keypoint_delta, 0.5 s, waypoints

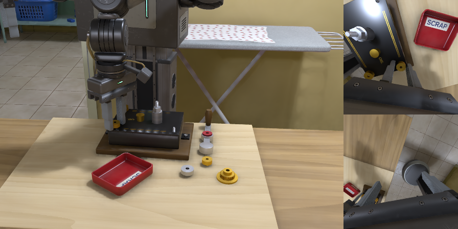R -417 253 1002, 0 100 -1, -48 1 88, 110. L -131 430 816, 0 100 0, -62 0 -79, 30. Base. Camera 1390, 0 45 89, 100 -1 0

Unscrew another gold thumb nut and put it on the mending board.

R500500500 L499500499512500540490500464 B500500500
